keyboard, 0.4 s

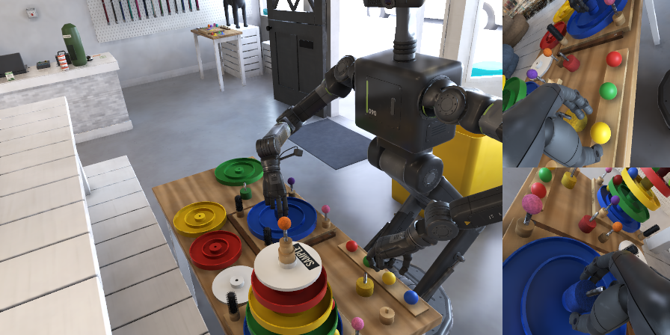R 23 780 1106, 0 100 1, 10 1 -100, 48, tips 15 15 124, 24 78 125, 6 78 126, -10 41 64, -22 39 56. L 300 783 794, 0 100 0, 90 0 -44, 47, tips 15 -16 124, 24 -77 126, 6 -78 125, -10 -40 66, -22 -39 60. Base. Camera 845, -5 48 88, 99 10 0

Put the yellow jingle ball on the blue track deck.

R> s1 q49 x1 ring 0 0 1 little 0 0 2 L> a1
